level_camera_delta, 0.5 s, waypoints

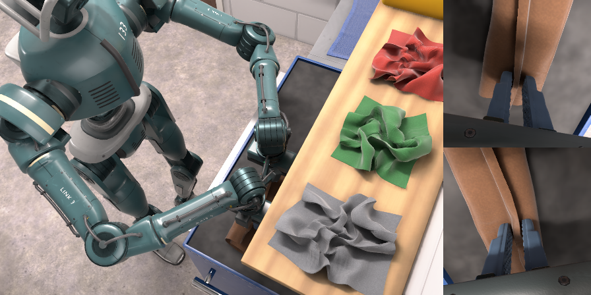R -40 1001 367, 0 100 -1, 87 0 -50, 14. L 16 999 493, 1 100 0, -86 0 50, 14. Base. Camera 1417, -10 86 50, 99 12 0

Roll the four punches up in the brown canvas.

R499500500500499500495 L499500501500499500495 B500500500
